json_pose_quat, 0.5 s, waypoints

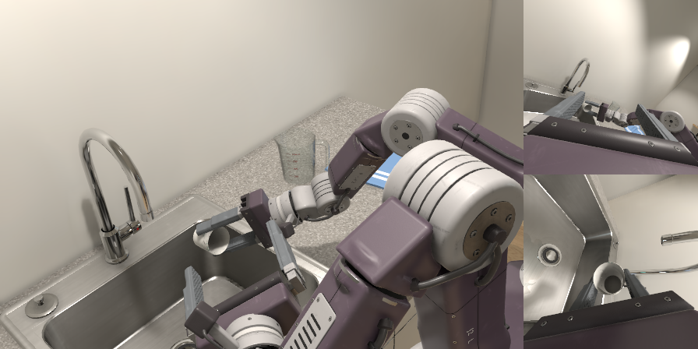R 655 60 100, 67 65 -35, 21 28 94, 54. L 337 245 368, 82 -57 -7, -50 -78 38, 110. Camera -126 586 874, 62 -54 -56, -71 -70 -10
{"right": {"position": [0.655, 0.060, 0.100], "rotation": [0.235, 0.299, 0.765, 0.520], "gripper": 0.054}, "left": {"position": [0.337, 0.245, 0.368], "rotation": [0.326, 0.728, -0.076, 0.599], "gripper": 0.110}}

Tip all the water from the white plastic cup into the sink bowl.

{"right": {"position": [0.651, 0.059, 0.099], "rotation": [0.066, 0.535, 0.686, 0.488], "gripper": 0.050}, "left": {"rotation": [0.326, 0.727, -0.076, 0.599]}}
